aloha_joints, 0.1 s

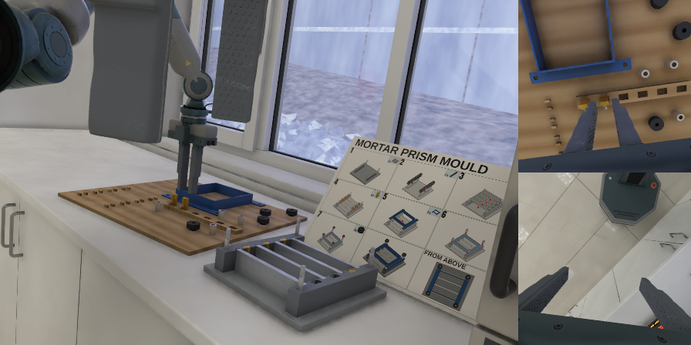R joints 116 38 -85 111 -63 101 -103, 496 -164 347, 0 0 -100, 0 100 0, 128. L joints 14 130 -74 114 -56 32 37, 184 706 78, 1 1 -100, 91 -42 0, 28. Torso joints 740. Base. Camera 575 -384 361, -19 96 -19, 97 21 13
[0.247, 2.270, -1.286, 1.991, -0.970, 0.557, 0.652, 0.22, 2.026, 0.662, -1.485, 1.940, -1.096, 1.770, -1.799, 1.00, 0.740, 0.000, 0.000, 0.000]

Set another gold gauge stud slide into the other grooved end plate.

[0.242, 2.262, -1.288, 1.989, -0.974, 0.550, 0.656, 0.22, 2.026, 0.662, -1.485, 1.939, -1.096, 1.770, -1.800, 1.00, 0.740, 0.000, 0.000, 0.000]
